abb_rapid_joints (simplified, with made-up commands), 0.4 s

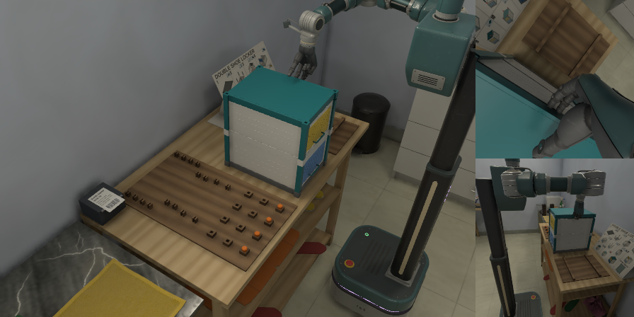R joints 94 17 -99 94 95 -74 167, 505 120 1137, 1 71 -70, -1 -70 -71, 60, tips 16 -11 123, 22 64 126, 1 65 125, -10 37 59, -21 37 54. Torso joints 876. Base. Camera -172 1510 2010, 43 -63 -64, -83 -56 0
MoveAbsJ [93.6,17.1,-99.0,93.9,94.6,-73.7,166.8], v10, fine, tool0;
g_MoveTo 60.3;
Set_thumb [16.2,-11.1,123.4];
Set_index [22.1,63.6,125.6];
Set_middle [1.3,64.9,125.4];
Set_ring [-10.0,37.4,58.8];
Set_little [-21.0,37.3,54.4];
Set_torso [876.5];
Set_base [0.0,0.0,0.0];

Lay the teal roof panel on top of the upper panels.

MoveAbsJ [92.7,16.8,-99.5,93.9,93.8,-73.1,166.8], v30, fine, tool0;
g_MoveTo 57.1;
Set_thumb [16.0,-11.0,123.4];
Set_index [22.1,61.7,125.6];
Set_middle [3.3,59.9,124.4];
Set_ring [-9.5,37.8,58.8];
Set_little [-20.3,37.3,54.6];
Set_base [0.0,0.1,0.0];
